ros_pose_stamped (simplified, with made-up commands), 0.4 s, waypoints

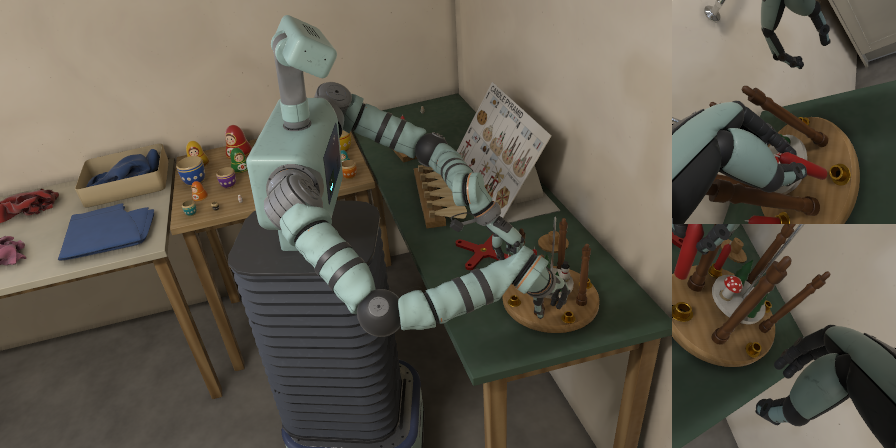R 574 -274 942, -1 0 -100, 72 70 0, 35, tips 12 15 104, 18 63 106, 4 63 105. L 503 -123 950, 3 -1 -100, -90 43 -3, 4, tips 14 -27 104, 14 -48 106, 5 -38 53. Base. Camera 417 -1263 1897, -22 79 -57, 97 16 -16
right_pose: {position: {x: 0.5739, y: -0.2741, z: 0.9418}, orientation: {x: -0.390, y: -0.921, z: 0.000, w: 0.003}}
right_gripper: {position: 0.0355}
right_thumb: {thumb_x: 0.0125, thumb_y: 0.0150, thumb_z: 0.1043}
right_index: {index_x: 0.0183, index_y: 0.0631, index_z: 0.1057}
right_middle: {middle_x: 0.0038, middle_y: 0.0630, middle_z: 0.1051}
left_pose: {position: {x: 0.5027, y: -0.1227, z: 0.9501}, orientation: {x: -0.532, y: 0.847, z: -0.014, w: 0.010}}
left_gripper: {position: 0.0035}
left_thumb: {thumb_x: 0.0138, thumb_y: -0.0269, thumb_z: 0.1044}
left_index: {index_x: 0.0136, index_y: -0.0479, index_z: 0.1058}
left_middle: {middle_x: 0.0054, middle_y: -0.0382, middle_z: 0.0525}
base: {forward: 0.0000, left: 0.0000, turn_left: 0.000}

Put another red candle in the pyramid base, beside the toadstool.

right_pose: {position: {x: 0.5739, y: -0.2736, z: 0.9420}, orientation: {x: -0.390, y: -0.921, z: 0.001, w: 0.002}}
right_gripper: {position: 0.0351}
right_thumb: {thumb_x: 0.0125, thumb_y: 0.0151, thumb_z: 0.1043}
right_index: {index_x: 0.0182, index_y: 0.0631, index_z: 0.1056}
right_middle: {middle_x: 0.0038, middle_y: 0.0631, middle_z: 0.1050}
left_pose: {position: {x: 0.5154, y: -0.1322, z: 0.9068}, orientation: {x: -0.532, y: 0.846, z: -0.020, w: 0.009}}
left_gripper: {position: 0.0000}
left_thumb: {thumb_x: 0.0155, thumb_y: -0.0387, thumb_z: 0.1006}
left_index: {index_x: 0.0151, index_y: -0.0360, index_z: 0.1016}
left_middle: {middle_x: 0.0053, middle_y: -0.0381, middle_z: 0.0524}
base: {forward: 0.0000, left: 0.0001, turn_left: 0.000}
